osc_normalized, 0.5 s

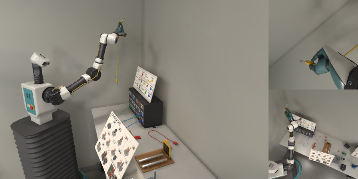R 638 -322 857, 43 31 85, 87 11 -48, 1, tips 15 36 124, 16 60 125, 7 45 63, -10 43 55, -22 41 51. Base. Camera -614 -1338 824, 77 54 -33, 57 -82 -2

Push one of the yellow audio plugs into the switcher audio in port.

[0.097, 0.689, -0.062, 0.062, 0.091, 0.416, 1.00, 0.000, 0.000, 0.000, 0.000, 0.000, 0.000, 0.000, 0.000, 0.000, 0.000, 0.000, 0.000, 0.000, 0.000, 0.000, 0.000, 0.000, 0.000]
